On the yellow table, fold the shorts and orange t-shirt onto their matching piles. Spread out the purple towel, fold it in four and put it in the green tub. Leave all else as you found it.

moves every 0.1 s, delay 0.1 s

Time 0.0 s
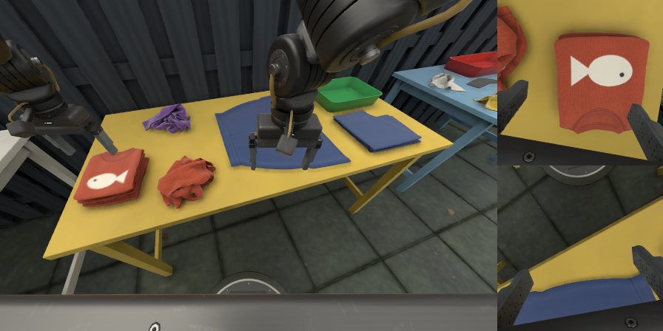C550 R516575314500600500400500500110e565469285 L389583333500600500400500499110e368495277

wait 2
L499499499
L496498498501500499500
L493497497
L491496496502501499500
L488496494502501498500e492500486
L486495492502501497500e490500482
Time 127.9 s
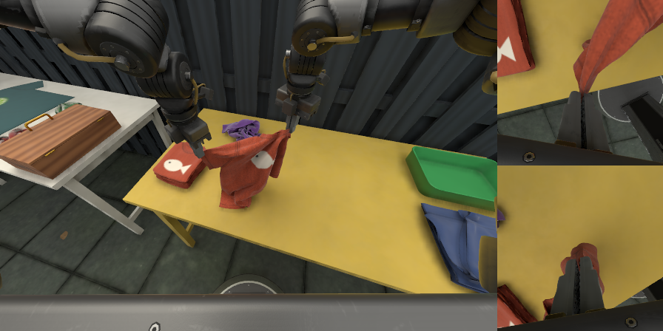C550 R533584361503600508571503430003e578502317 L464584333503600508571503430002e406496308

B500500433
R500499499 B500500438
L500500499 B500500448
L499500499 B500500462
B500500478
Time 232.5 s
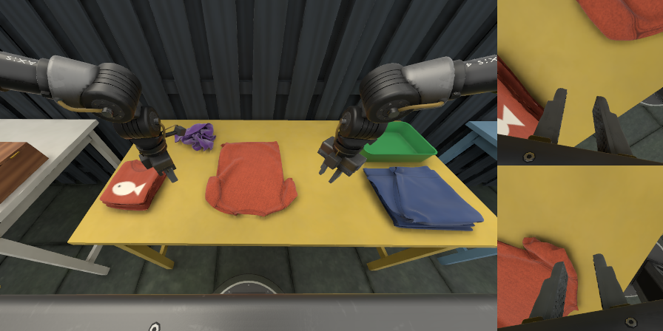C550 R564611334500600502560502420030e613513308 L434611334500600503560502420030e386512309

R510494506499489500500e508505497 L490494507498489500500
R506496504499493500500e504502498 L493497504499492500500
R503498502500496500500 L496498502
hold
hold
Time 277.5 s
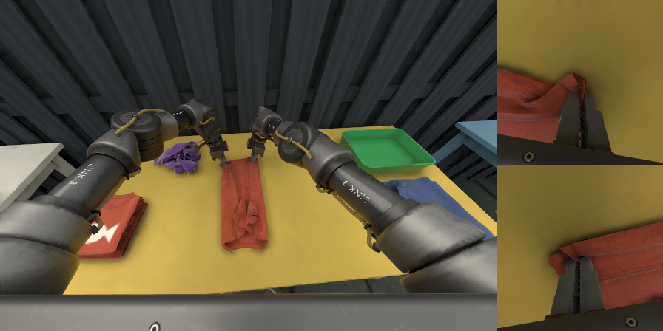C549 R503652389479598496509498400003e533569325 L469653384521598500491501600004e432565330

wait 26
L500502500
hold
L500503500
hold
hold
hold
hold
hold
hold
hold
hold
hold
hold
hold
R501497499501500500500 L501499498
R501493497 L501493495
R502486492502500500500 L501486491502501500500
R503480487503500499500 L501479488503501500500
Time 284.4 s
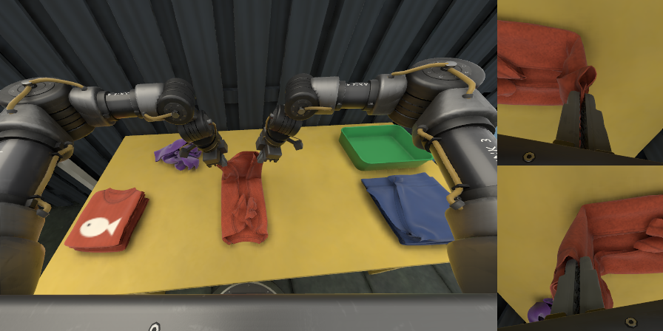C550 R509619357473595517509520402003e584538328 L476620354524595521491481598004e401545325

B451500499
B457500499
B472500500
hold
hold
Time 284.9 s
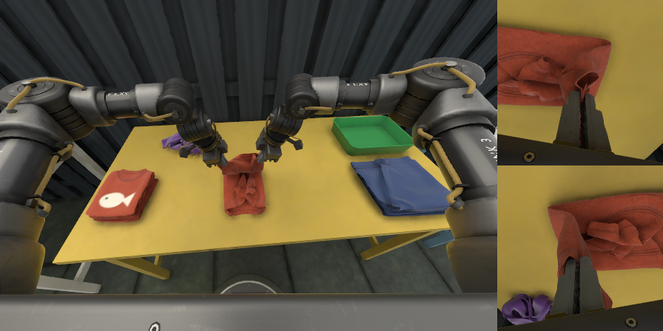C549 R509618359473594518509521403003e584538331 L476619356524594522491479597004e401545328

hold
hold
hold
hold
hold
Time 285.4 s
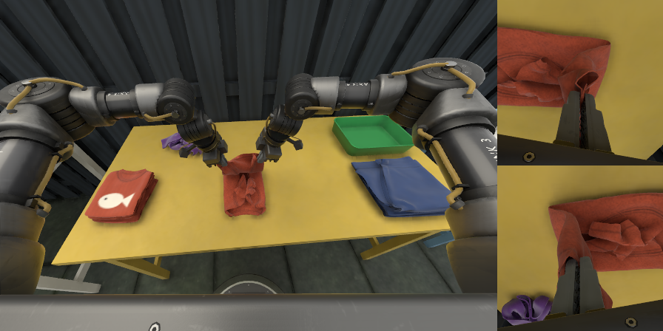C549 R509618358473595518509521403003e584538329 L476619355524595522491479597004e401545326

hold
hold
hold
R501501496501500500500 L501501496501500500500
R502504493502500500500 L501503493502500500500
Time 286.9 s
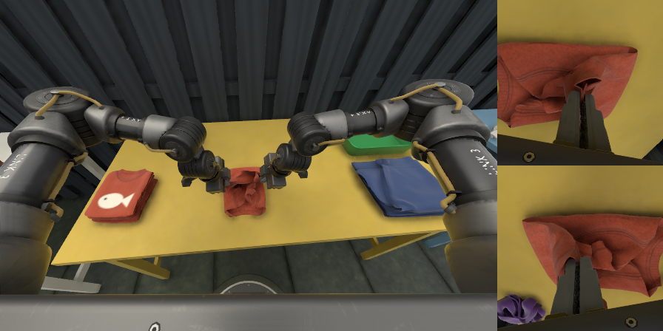C550 R512630343471590532508536407003e589547328 L478631340523590537492464593004e405550327

R502519484505500501500 L502518485505500501500e515514505
R502520485504500500500 L501519485505500500500e515514503
R502518487504500500500 L502518486504500500500e517509503
R501518487504500500500 L502517487504500500500e520503504
R501514491 L501513491503500501500
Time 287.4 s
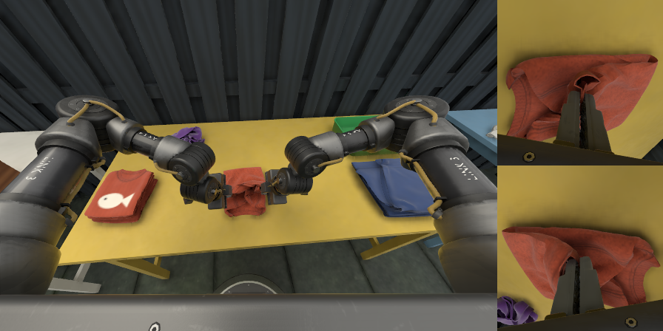C550 R513640335471587539508543410003e588555328 L479640332522587543492457590004e412556329

R501511493502500500500 L500510493502500501500
L500506496501500500500
hold
R499500500
hold
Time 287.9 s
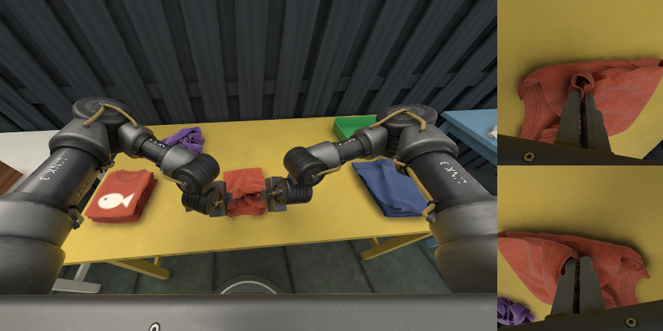C550 R513643333471586541508545411003e587560328 L479643330522586546492455589004e417557330

hold
hold
hold
R501500497 L499500499
R501501495499500500500 L499501498
R502502492498500500500 L498502496499500500500
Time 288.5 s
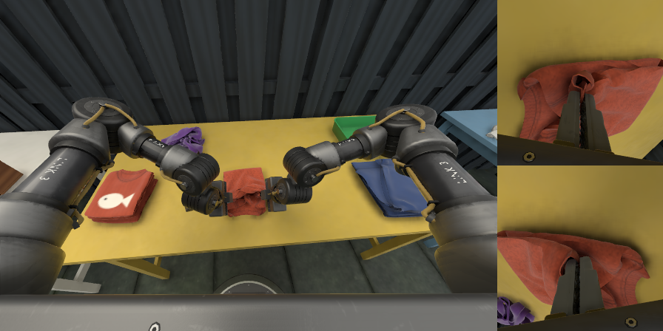C550 R513643333471586541508545411003e587560328 L479643330522586546492455589004e417557330

R503502491497500500500 L498502495498500500500
R503503490497500500500 L498502494498500500500
R503503490497500500500 L499502494
R503503489497500500500 L498502494498500500500
R503502490497500500500e500498500 L498502494
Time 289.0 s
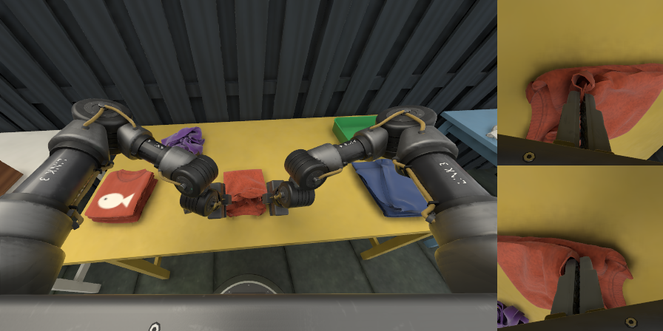C550 R514645329471588537508541409003e587561328 L478644328522587544492457590004e416558329

R502502491497499500500e502498500 L498502495
R501502493 L499501496499500500500
R501501496499500500500
L500500499
R500500500
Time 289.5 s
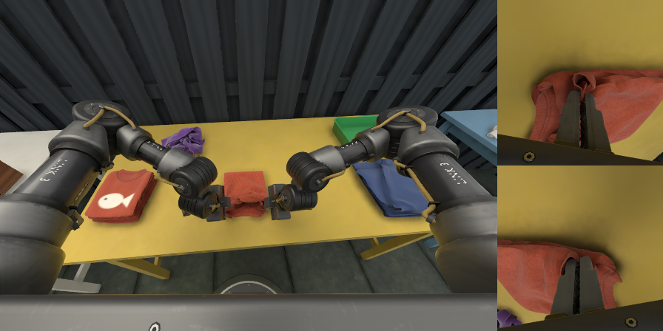C550 R515646325471589534508538408003e588561328 L478645326522588542492459591004e416559329

hold
hold
R500500500500500500523 L500500500500500500522
hold
hold
hold
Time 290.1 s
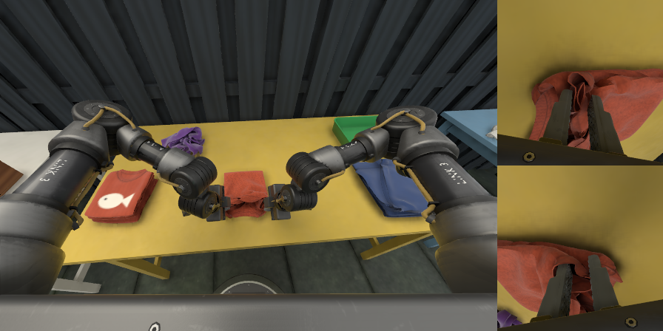C550 R515646325471589534508538408025e588561328 L478645326522588541492459591025e416559329

hold
hold
hold
hold
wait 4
R502494497499500500500 L499495496499500500500
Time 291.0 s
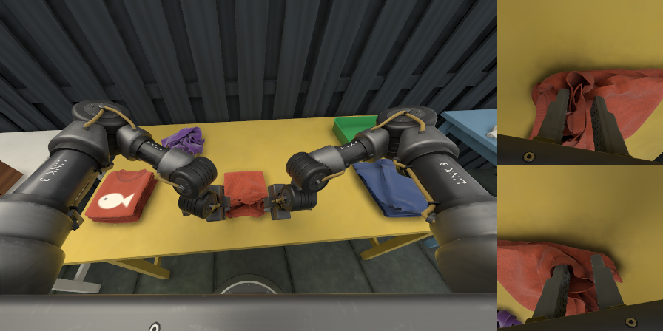C550 R515646325471589534508538408026e588561328 L478645326522588541492459591026e416559329

R504487494498500500500 L497488492498500500500
R506479492497500499500 L495481490497500500500
R507476492496500499500 L494477490496500500500
R505475497494500499500 L495477495494500499500
R501478504493500499500 L497479502493500500500
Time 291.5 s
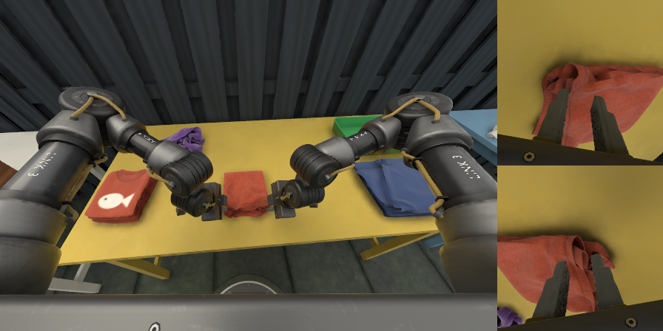C550 R518638322471591530508533406026e588553329 L476638322522590537492463593026e416552330

R497482516493500498500 L498482515492500500500
R494485527493501498500 L499484526491500501500
R492488535493501498500e498485499 L499488535490500501500e478488493
R490490540493501498500 L499491539490500501500e487491495
R492495539493500497500 L500495538491499500500e493495497
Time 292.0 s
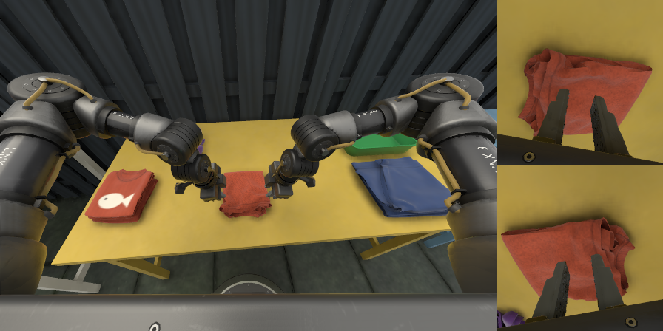C550 R515630333474595519508522403026e590544328 L475630332521595524492477597026e405544327

R493499536493500498500 L500498534492499500500
R493502534494500498500 L500501532493500500500
R493504533494500499500 L501503531493500500500
R493507533494500499500 L502507531493500500500
R493510532494500499500 L502510530494500500500
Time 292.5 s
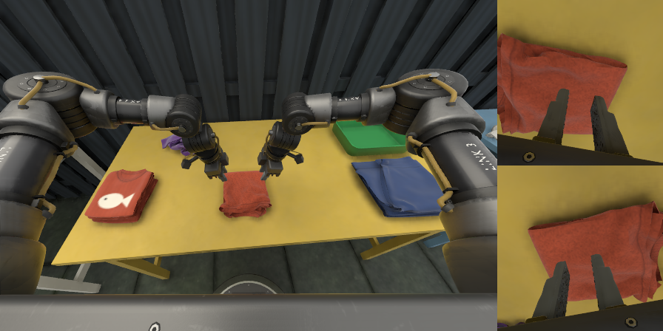C550 R512630350478597507509510401026e584543329 L475630349521597511491491599026e404543326

R493511530494500499500 L502512527495500500500
R494512528495500499500 L502513525496500500500
R496511522496501499500 L502511519497500500500
R497509515 L501508514498500500500
R499505507499500500500 L501504507
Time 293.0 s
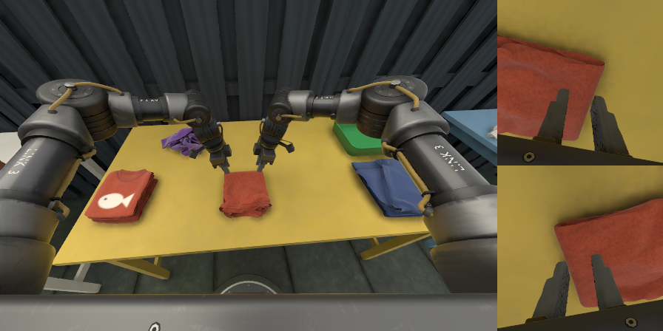C550 R509636364479598498509500400026e572547331 L476636361521598502492499600026e412547329

hold
hold
R500499500
hold
R500501501500500500517 L500502500499500500517
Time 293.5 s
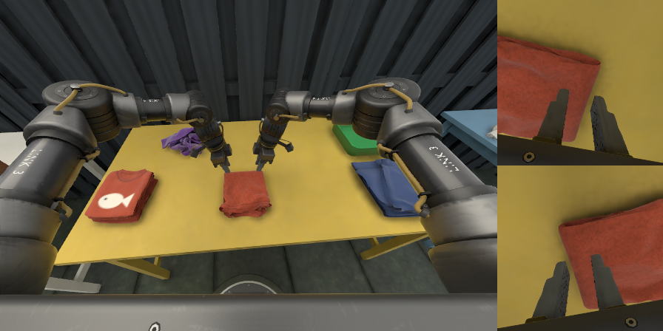C550 R509636365479598498509500400026e570548332 L476636362521598502492499600026e413548329

R500505501499500500500 L500505501498500500500
R500509501497500500500 L501509502497499500500
R500511502496500499500 L501511502496499500500
R501512502496500499500 L502513502496500500500
R500513502496500499500 L501513502496500500500
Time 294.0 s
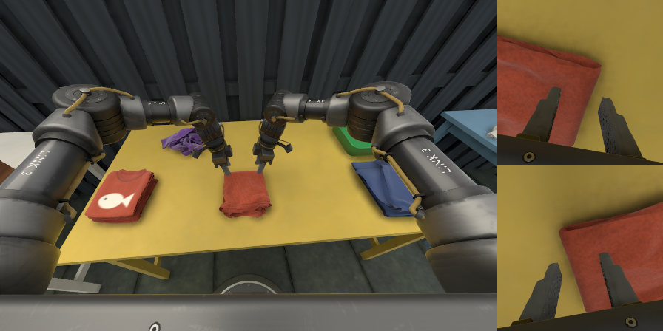C550 R508640366480598494509496400043e567550332 L477640363521598498491504600043e415550330

R501513502496501500500 L502513502496500500500
R500513502496501500500 L502512503496500500500
R501510501 L501510502496500500500
R500506501 L501505501
hold
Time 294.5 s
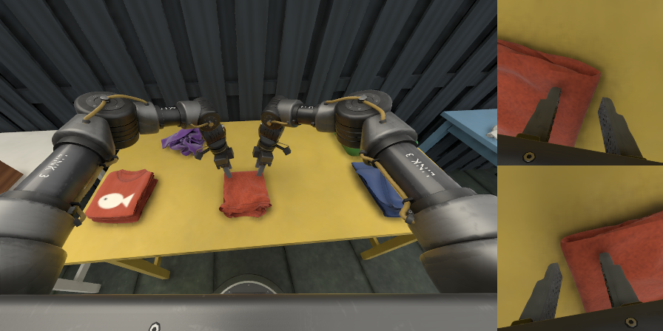C550 R509646366480597488508490401043e562554332 L477646364521597491491511599043e421554330

hold
hold
R500500500 L500500500
R500502500 L500503500
R500505499 L500505500
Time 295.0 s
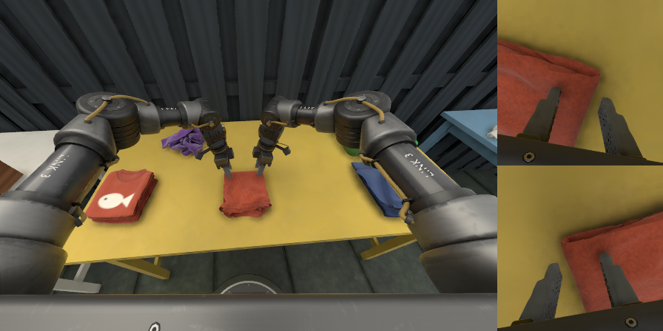C550 R509646367480597489508490401043e562555332 L477646364521597491491511599043e421555330

R500506499 L500506500
R500506499 L500506500
R500506499 L500507500
R500507499 L500507500
R500506500 L500506500
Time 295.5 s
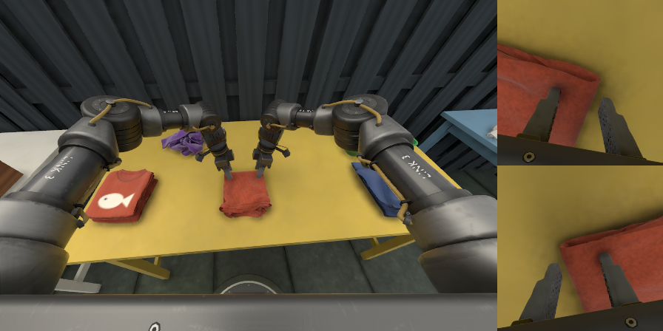C550 R509649366480597489508490401043e561557332 L477649364521597491491511599043e422557330

R500506500 L500506500
R500506500 L500506500
R500506500 L500506500
R500506500 L501506500
R501506500 L501506500
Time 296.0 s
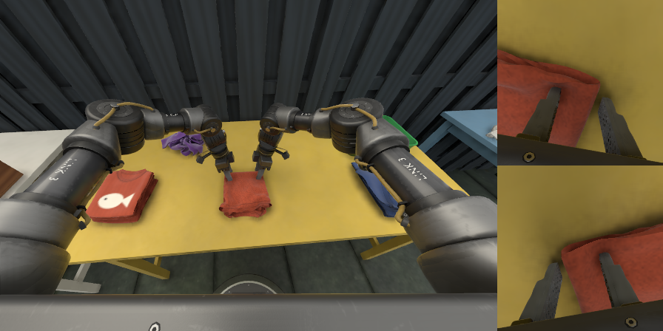C550 R509652366480597489508490401043e561559331 L477652364521597491491511599043e423559330

R501507500 L500507500
R500499500 L500499500
hold
hold
hold
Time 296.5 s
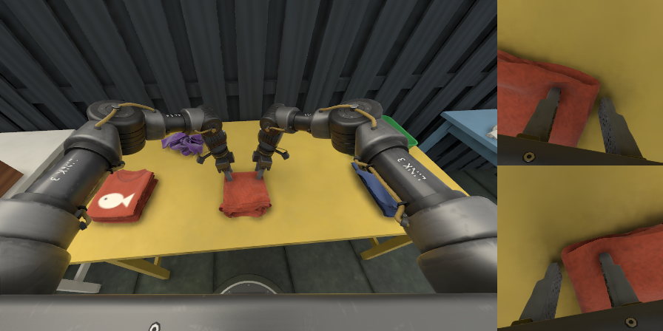C550 R509652366480597488508490401043e560559331 L478652364521597491491511599043e423559330

hold
hold
hold
R501501500 L500501500
R501502500
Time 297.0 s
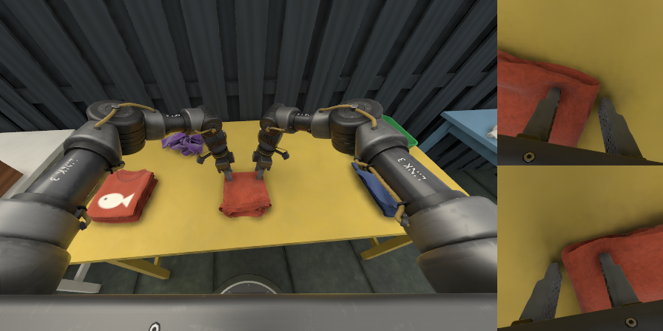C550 R509652366480597489508490401043e560559331 L478652364521597491491511599043e423559330

L500501499
R500502500 L500502500
hold
hold
R500502500
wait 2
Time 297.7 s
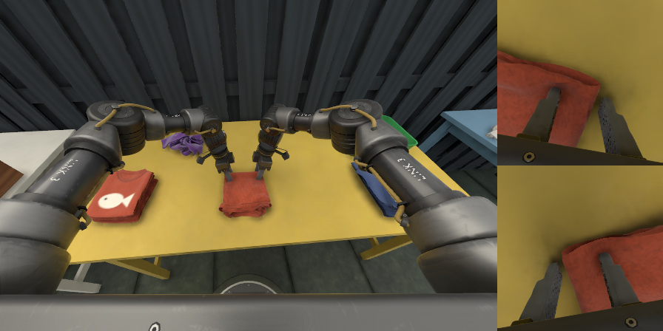C550 R509652366480597489508490401043e560559332 L477652364521597491491511599043e423559331

R500502500500500500460 L501502500500500500460
R500502500500500500460 L501502500500500500460
R500502500500499500460 L500501500500500500460
R500502501500499500490 L499501501501500500490
R500503501500500500493 L500503501501500500491
R500503500500500499491 L500503501500500500492
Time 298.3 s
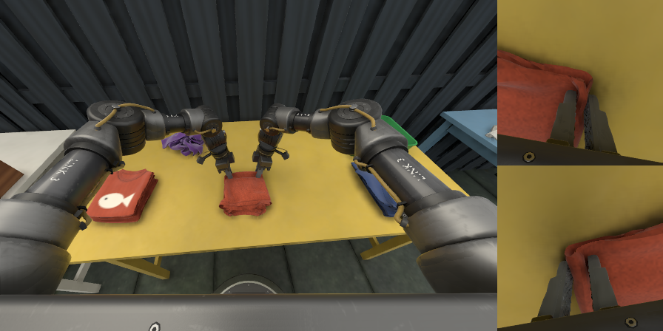C549 R509652367480597488509490401019e560559332 L478652364521597491491511599016e423559331

R501502499500500500490 L500502499500500500490
R501503500500500500494 L500502500500500500490
L500503501500500500494
R500503501 L500503500500500500494
L500502500500500500495
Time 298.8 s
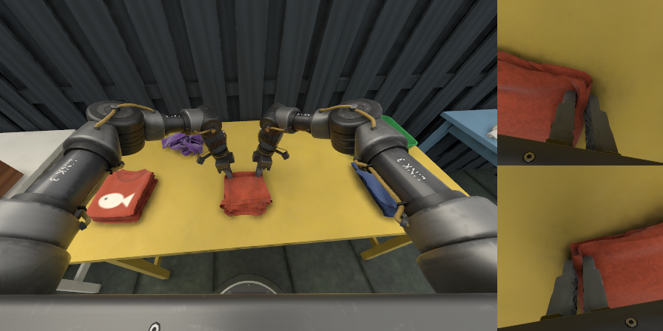C549 R509652366480597488508490401008e560559332 L478652364522597492491511599010e423560331

L499503500
L499503500
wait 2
R501502500 L499502500
hold
R500503500
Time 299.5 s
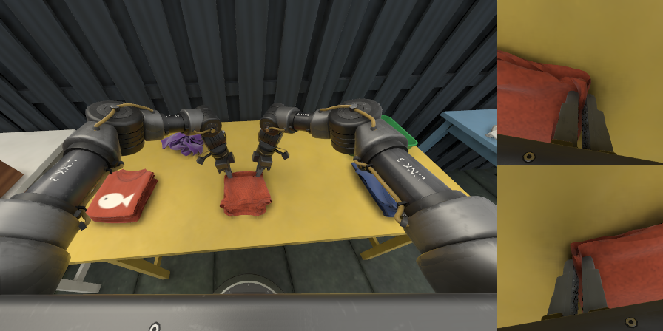C549 R509652366480597488508490401007e560559332 L478652364522597492491510599006e422560331

R500503500
L500503499
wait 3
R501499499 L499499499
R501494498 L499494497
R501488497 L500487495
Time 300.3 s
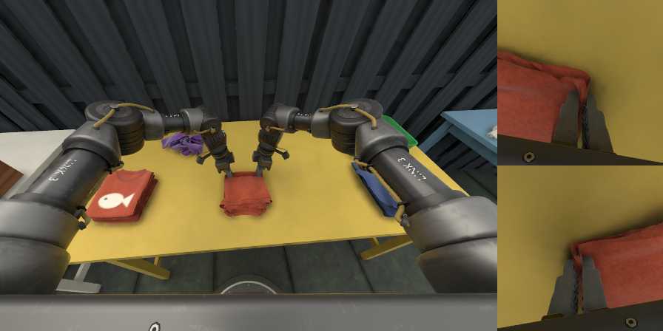C550 R509651366480597488508490401007e560559331 L478651364522597492491510599006e422559330

R500481495 L500481494
R501475493 L500475492500500501500
R501472491 L500471490
R501470490 L501470488
R501469488500499500500 L501468487
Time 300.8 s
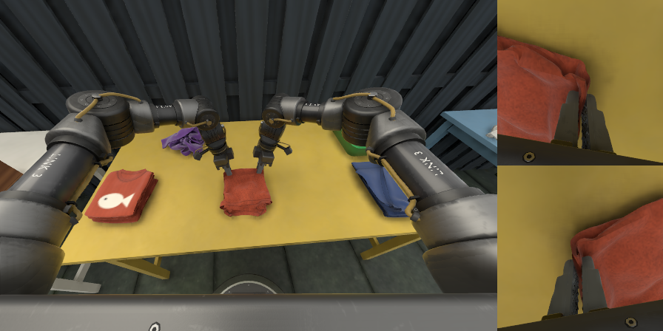C550 R509641363480597488508490401006e565553332 L478641360521597492491510599006e418553330

R501468486501499500500 L501468485501501500500
R501469484502500500500 L502468485502501500500
R502469483503500500500 L501469483503500500500e489479496
R502469483503500500500 L502469483503500500500e491478496
R502468483503500500500 L502468483503500500500e491477495
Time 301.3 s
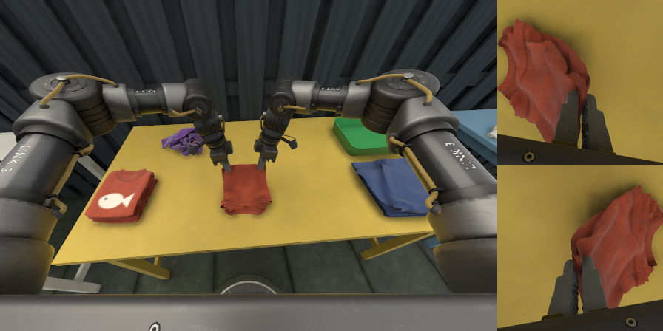C550 R510626356480598492509494401006e574544331 L478626353521598495491507599006e412544329

R502469483502500500500e513477495 L502469484502500500500
R501469484502500500500 L501469485502500501500
R501467485502500500500e509471493 L501467485e496469494
R501468484502500500500e508469492 L501467484502500500500e497468492
R501467484e507470491 L501467484502500500500e496471492
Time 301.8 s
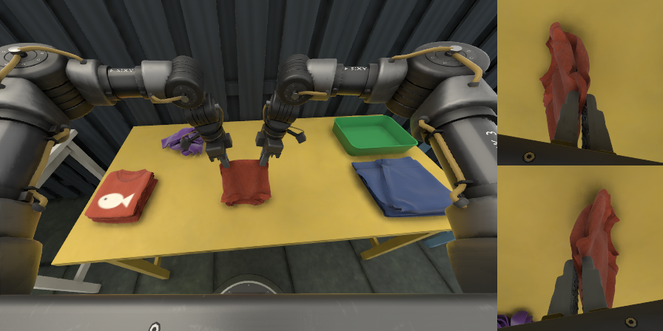C550 R510610348480598497509498400006e580532328 L479610345520598499491503600006e409532326

R501467486501500500500e507475492 L502468486e497476492
R501466490e506477492 L502467490501500500500e499471490
R501467494e503475491 L501467494e501467488
R500467497e500469488 L500466497e501469488
R499467498e499470488 L500467499
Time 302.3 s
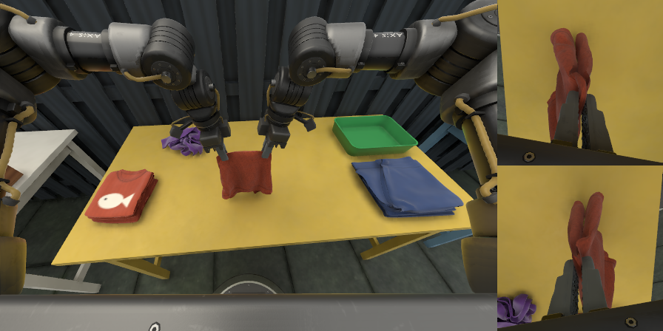C550 R511594343480598498509500400006e583519324 L480594340520598502491500600006e408517321

R499468499e499475489 L500468499
R500472500e499481491 L500472500
R500476501 L500475501
R500481500 L501481501
R500486500 L501486500e502487493
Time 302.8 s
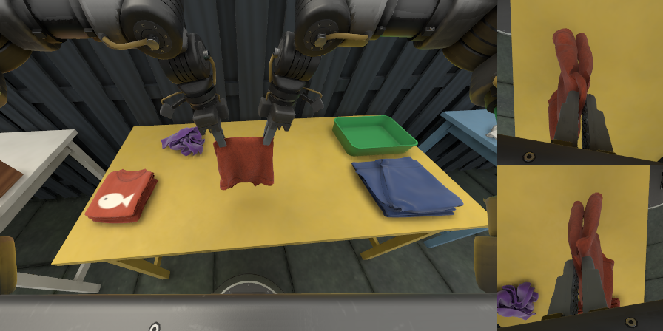C550 R511580343480598498509500400006e582508319 L480580340520598501491500600006e408508317

R500493500 Le502490495
hold
L500500500
hold
hold
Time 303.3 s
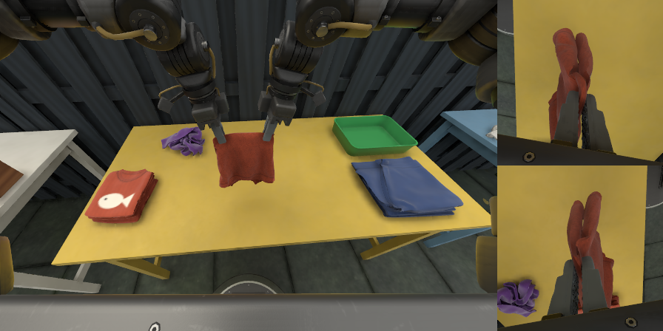C550 R511577343480598498509500400006e581505318 L480577340520598501491501600006e409504315

hold
hold
hold
hold
hold
B500500502
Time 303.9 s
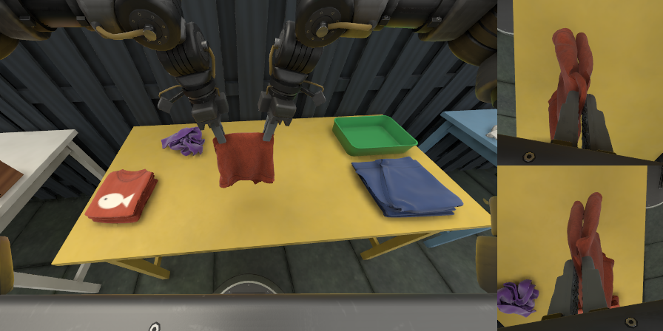C550 R511577343480598498509500400006e581505318 L480577340520598501491500600006e409504315

B500500506
B500500513
B500500519
B500500525
L498500500 B500500531
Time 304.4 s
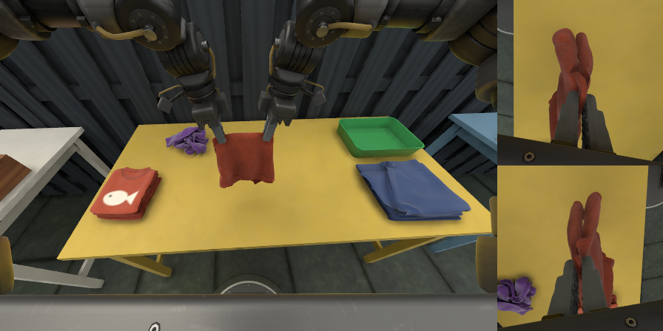C550 R511577343480598498509500400006e581505318 L480577340520598501491500600006e408504315

R499500499501499500500 B500500536
B500500541
R499499500 B500500547
L499499499 B500500552
B500500557
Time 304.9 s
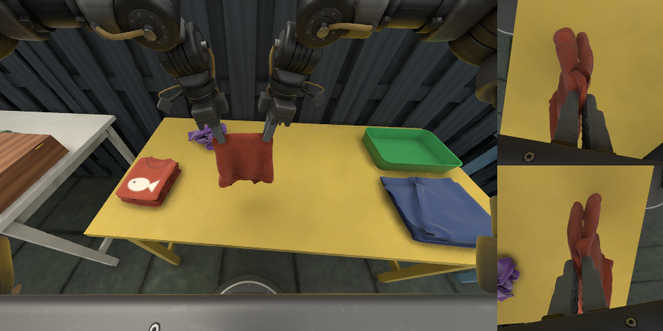C550 R510577343480598498509500400006e581505318 L480577340520598501491500600006e408504315

B500500560
R499500499 B500500565
B500500569
B500500572
B500500576
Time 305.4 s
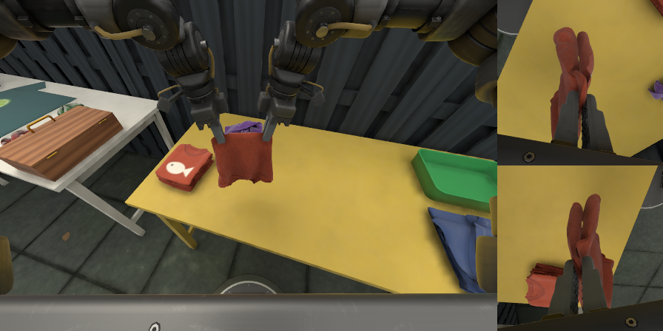C550 R510577343480598498509500400006e581505318 L480577340520598501491500600006e408504315

B500500578
L499500499 B500500580
B500500583
B500500585
B500500585
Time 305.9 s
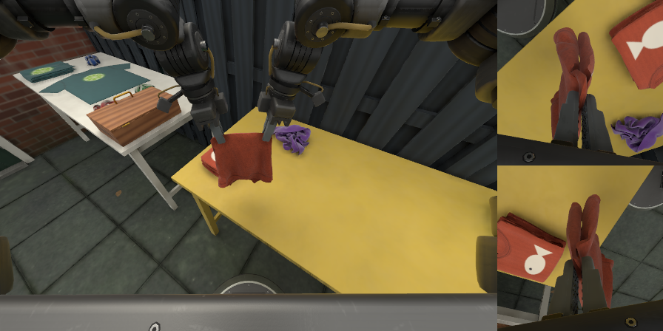C550 R510577343480598498509500400006e581505318 L479577340520598501491500600006e408504315

B500500587
B500500587
B500500586
B500500585
B500500584
